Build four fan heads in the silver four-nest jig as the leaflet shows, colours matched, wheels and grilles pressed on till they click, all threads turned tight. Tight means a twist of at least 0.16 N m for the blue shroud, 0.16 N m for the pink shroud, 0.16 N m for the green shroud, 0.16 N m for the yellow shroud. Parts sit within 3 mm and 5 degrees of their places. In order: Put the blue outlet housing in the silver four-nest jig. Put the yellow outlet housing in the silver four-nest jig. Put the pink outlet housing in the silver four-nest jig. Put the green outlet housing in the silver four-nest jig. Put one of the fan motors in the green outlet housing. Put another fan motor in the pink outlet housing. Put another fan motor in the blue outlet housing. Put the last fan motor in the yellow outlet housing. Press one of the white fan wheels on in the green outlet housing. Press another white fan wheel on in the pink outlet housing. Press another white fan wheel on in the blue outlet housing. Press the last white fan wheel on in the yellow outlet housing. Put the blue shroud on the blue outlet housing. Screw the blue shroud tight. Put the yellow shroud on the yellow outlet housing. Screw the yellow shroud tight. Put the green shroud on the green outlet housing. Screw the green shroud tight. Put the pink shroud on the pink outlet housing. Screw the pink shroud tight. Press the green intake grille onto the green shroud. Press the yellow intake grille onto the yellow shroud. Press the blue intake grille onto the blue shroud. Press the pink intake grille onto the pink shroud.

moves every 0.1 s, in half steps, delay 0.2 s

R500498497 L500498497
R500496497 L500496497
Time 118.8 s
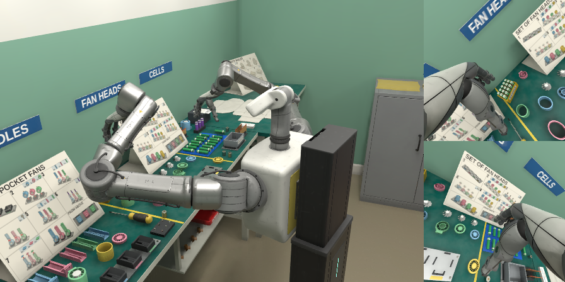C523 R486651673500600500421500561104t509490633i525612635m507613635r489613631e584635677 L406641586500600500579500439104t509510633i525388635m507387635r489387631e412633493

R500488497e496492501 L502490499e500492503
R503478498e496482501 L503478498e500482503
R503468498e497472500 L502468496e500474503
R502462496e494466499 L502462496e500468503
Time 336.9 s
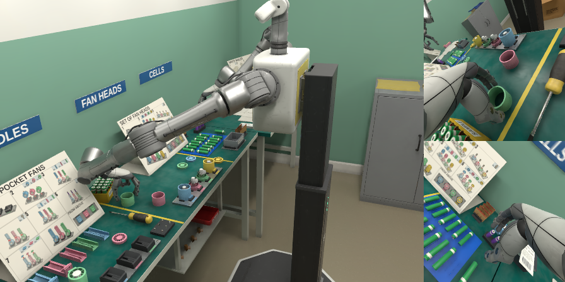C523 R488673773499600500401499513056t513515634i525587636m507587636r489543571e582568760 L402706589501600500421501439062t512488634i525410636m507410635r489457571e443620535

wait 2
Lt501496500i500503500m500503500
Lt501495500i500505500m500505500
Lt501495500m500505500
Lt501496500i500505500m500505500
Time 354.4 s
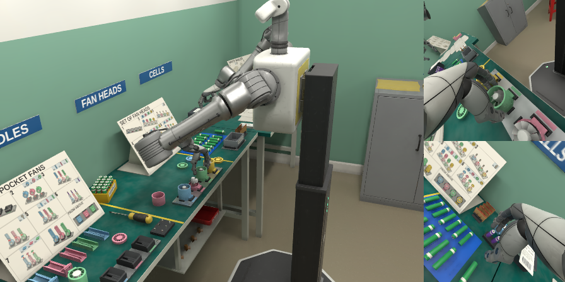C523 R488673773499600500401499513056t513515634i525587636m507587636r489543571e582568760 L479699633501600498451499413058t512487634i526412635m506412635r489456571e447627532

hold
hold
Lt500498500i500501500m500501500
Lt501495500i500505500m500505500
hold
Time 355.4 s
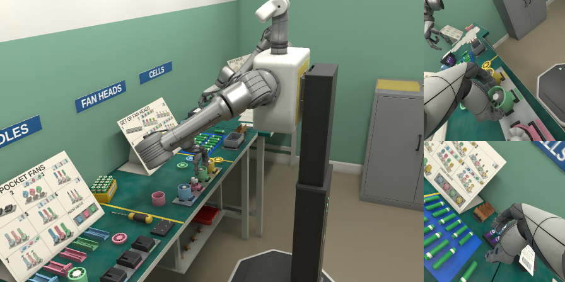C523 R488673773499600500401499513056t513515634i525587636m507587636r489543571e582568760 L479699633501600500456500410049t513483634i526416635m506418636r489456571e448628531

L500498497500504500500t502474495i499513498m500512497r500500497
L500498497500524500500t502475495r500500497
L502500499501550502500t502474494i498515498m500513497r500500497
L502502499500580500500t502475494r500500497
L502504499500602500500t502475494r500499497
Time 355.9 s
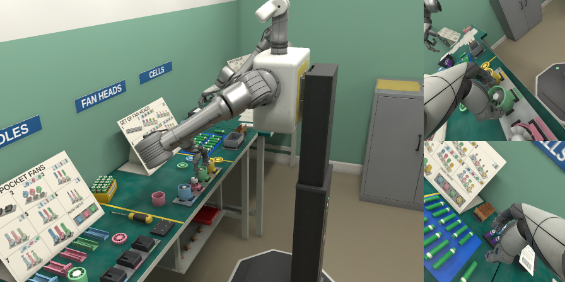C523 R488673773499600500401499513056t513515634i525587636m507587636r489543571e582568760 L479699633501600499449500414046t514480634i526417635m507418635r489456568e447627532

L502506499500610500500t502475494r500499497
L503506498498612501500t502474494r500499497
L502506496498614501500t502474494r500499497
L500506497498614501500t502474494i499514497
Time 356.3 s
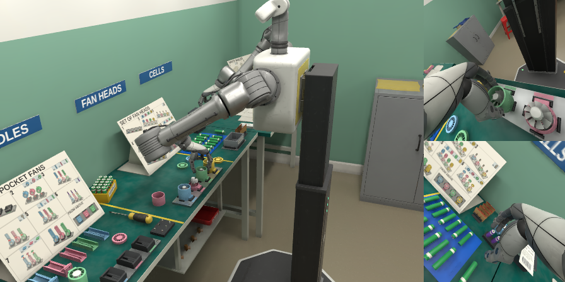C523 R488673773499600500401499513056t513515634i525587636m507587636r489543571e582568761 L479700633501600500406501467046t514480634i526418636m507419635r489455564e444628547

L500506497498614501500t502474494r500499498
L502504496500614503500t502474494
L502504496498612504500t502474494
L500504497498614504500t502474494
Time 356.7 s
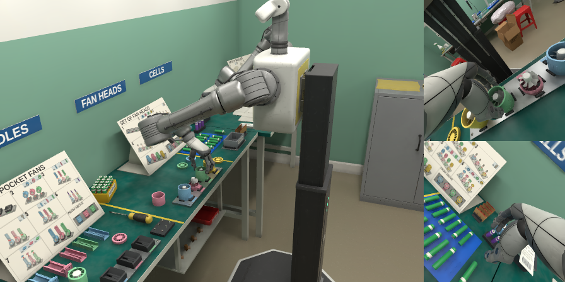C523 R488673773499600500401499513056t513515634i525587636m507587636r489543571e582568760 L480700633501600501414501550046t513481634i526418635m507419635r489454561e443623571

L500504497500614503500t502474494
L500504497500614503500t502474494
L500504497500614503500t502474494
L500504497500612503500t502474494
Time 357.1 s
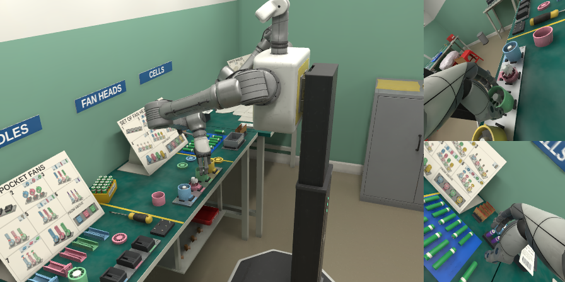C523 R488673773499600500401499513056t513515634i525587636m507587636r489543571e582568760 L480700633501600500481500598046t513481634i526418635m507419635r489454560e445615591

L500504497501612502500t502474494
L500504497501612502500t502474494
L500504497501596502500t502474494
L502504499501574502500t502474494i498513498
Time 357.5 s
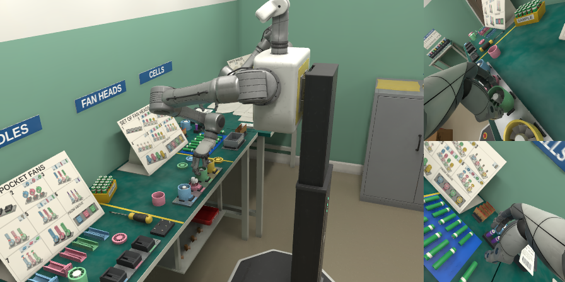C523 R488673773499600500401499513056t513515634i525587636m507587636r489543571e582568760 L480700633500600500562500579046t513481634i526418635m507419635r489454560e447605603

L502504499501560502500t502474494
L502504496502554499500t502474494
L502504496502552499500t502474494e496484498
L502504496500548500500t502474494i499514498e491500485
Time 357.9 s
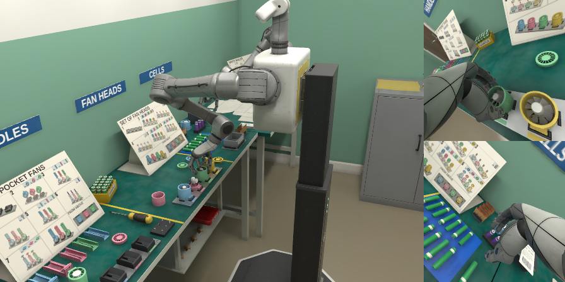C523 R488673773499600500401499513056t513515634i525587636m507587636r489543571e582568760 L480700633500600500597500525046t513481634i526418635m506419635r489454560e449594609

L502504496502532499500t501474494
Lt501474494
Lt501474494i499515497
Lt501474494
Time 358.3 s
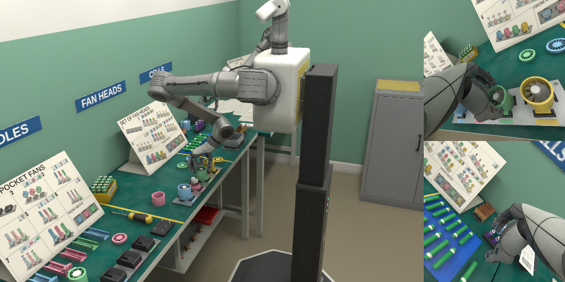C523 R488673773499600500401499513056t513515634i525587636m507587636r489543571e582568760 L480700632500600500600500499046t513481634i525417635m506420635r489454560e448594607

Lt501479496i499512498m500509498
Lt500492499i500505500m500503499
Lt500501500i500500501m500499500
Li500499500
Lm500499500
Lt500501500i500499500m500499500
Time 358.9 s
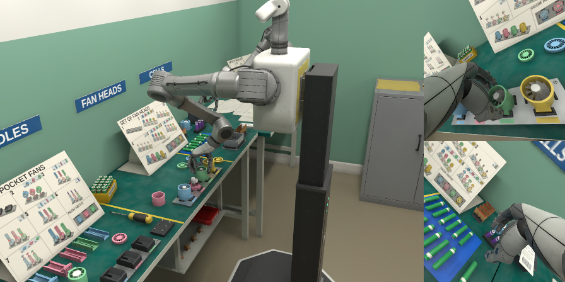C523 R488673773499600500401499513056t513515634i525587636m507587636r489543571e582568760 L479700632500600500600500497049t513482634i526416636m506419635r489454560e448593607

Lt500502500i500498500m500498500
Lt499505500i500495500m501494500r500501503
Lt499504500i500496500m501493500r500502506
Lt500502500i500499500m501496500r500503507
Lr500502507
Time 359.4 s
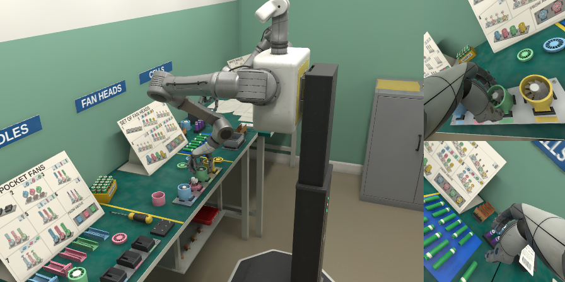C523 R488673773499600500401499513056t513515634i525587636m507587636r489543571e582568760 L480701632501600501600499497055t513485634i526413636m506415635r489454561e448594607

L500496497r500500505
L500492497
L502480499r500500502
L502464499
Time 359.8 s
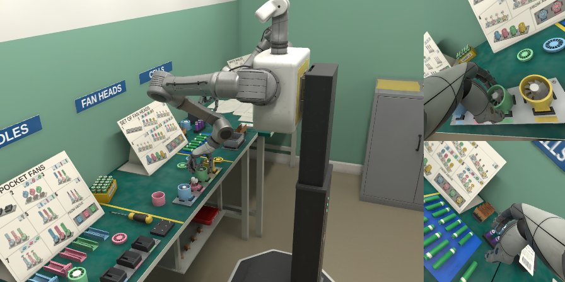C523 R488673773499600500401499513056t513515634i525587636m507587636r489543571e582568760 L480700632501600501600499497059t512487634i526412636m507411635r489457569e447594607

L500442497
L500430497498500501500e490446490
L503438498
L502456496
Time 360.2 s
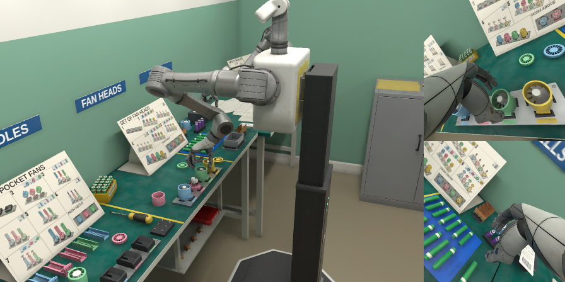C523 R488673773499600500401499513056t513515634i525587636m507587636r489543571e582568760 L480690632501600501600499497059t512487634i526412636m507411635r489457571e446584606

L500476497
hold
hold
hold
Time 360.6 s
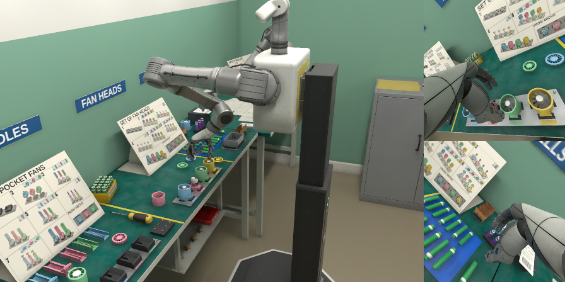C523 R488673773499600500401499513056t513515634i525587636m507587636r489543571e582568760 L480683632500600500600500497059t512487634i526412636m507411635r489457571e446579605

hold
B496508500
B489521499
B483533498
B480540498
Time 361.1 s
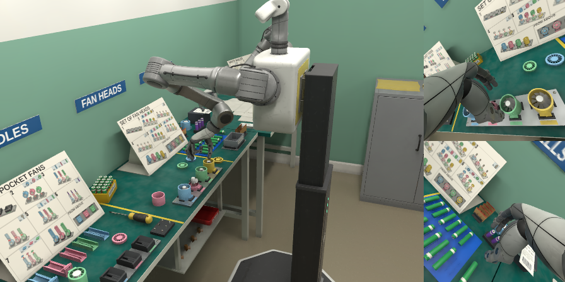C523 R488674773499600500401499513056t513515634i525587636m507587636r489543571e582568759 L480683632500600500600500497059t512487634i526412636m507411635r489457571e446579603

B481539498
B485530499
L500500510 B492516500
hold
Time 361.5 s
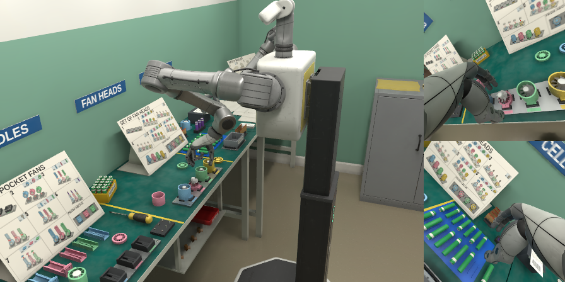C523 R491672753499600501401499513056t513515634i525587636m507587636r489543571e585568741 L481682612500600501600500496059t512487634i526412636m507411635r489457571e447579586

hold
hold
hold
hold
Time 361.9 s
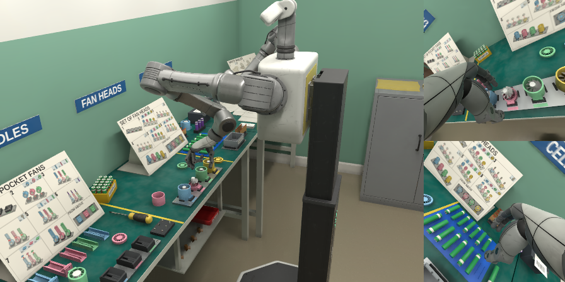C523 R491674751500600500401500513056t513515634i525587636m507587636r489543571e584569737 L481683610500600500600500496059t512487634i526412636m507411635r489457571e447579582

hold
hold
hold
hold
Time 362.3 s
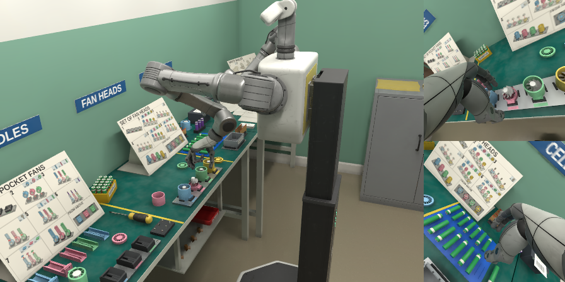C523 R491673750499600500401499513056t513515634i525587636m507587636r489543571e585568737 L482682609500600500600500496059t512487634i526412636m507411635r489457571e447579582

L485502487500494500500t500501500i500499500m500499500
L465508474500484500500
L443514466500474500500
L428516459500468500500
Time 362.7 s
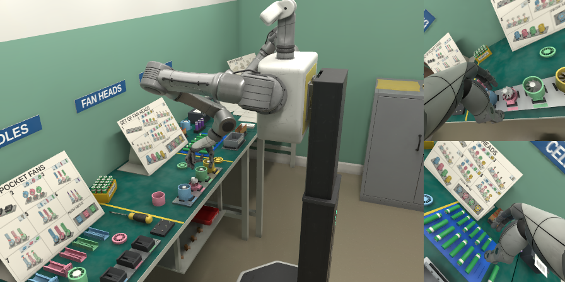C523 R491673751499600500401499513056t513515634i525587636m507587636r489543571e585568737 L479683608500600500600500500060t512487634i526411636m507411635r489457571e445579579

L420518455500464500500
L416518453500462500500
L417516451500462500500
L418516452501462502500
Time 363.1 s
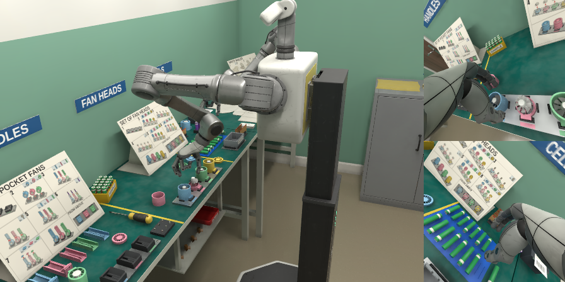C523 R491673750499600500401499513056t513515634i525587636m507587636r489543571e585568737 L463687600501600500597499524061t512488634i526411636m507411635r489457571e439580564

L419516454501462502500
L423518456500466500500
L440520465498474501500
L462522476498482501500
